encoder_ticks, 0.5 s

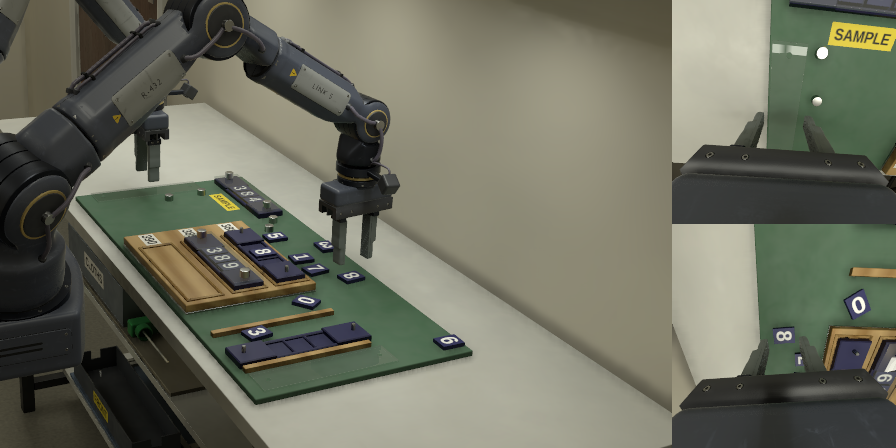R joints -24 64 -29 64 7 59 89, 607 -107 55, 0 0 -100, -99 -13 0, 44. L joints 13 32 -15 100 -15 41 -14, 440 386 55, 0 0 -100, 0 -100 0, 57. Torso joints 470. Base. Camera -213 -1474 726, 46 81 -36, 88 -48 6
1773,2781,1716,2771,2129,2718,3056,44,2194,2417,1879,3182,1874,2515,1892,57,470,0,0,2048

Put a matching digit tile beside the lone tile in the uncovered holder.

1789,2812,1724,2771,2138,2684,3055,44,2194,2418,1879,3182,1874,2515,1892,57,470,0,0,2048
